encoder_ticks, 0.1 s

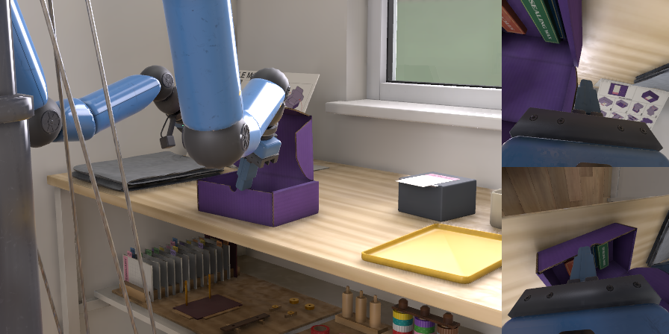R joints -14 11 95 19 -87 30, 532 -27 851, 21 39 -90, 19 88 43, 0. L joints -6 13 92 12 -58 -14, 663 114 901, 70 -25 -67, 32 95 -2, 0. Torso joints 689. Base. Camera -773 -809 1166, 85 50 -18, 50 -86 -1
1888,2168,3126,2264,1059,2387,0,1980,2191,3093,2185,1385,1887,0,689,0,0,2048

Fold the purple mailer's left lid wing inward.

1886,2168,3109,2261,1067,2386,0,1937,2160,3128,2161,1421,2035,0,688,0,0,2048
